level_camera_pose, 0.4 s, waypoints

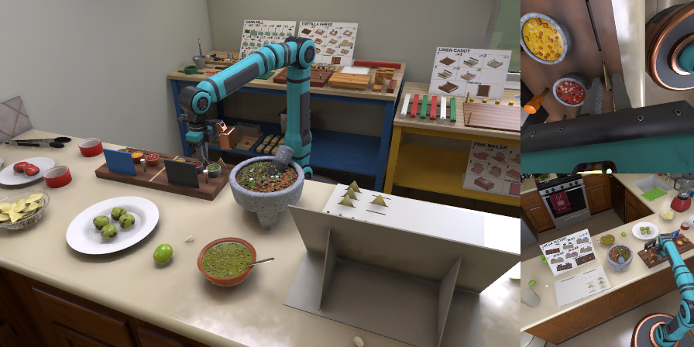R -243 682 1198, 0 100 0, 36 0 93, 18. Base. Camera 738, -3 54 84, 100 5 0
R439670550500600500536500593018 B500500500

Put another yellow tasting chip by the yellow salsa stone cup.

R439668549
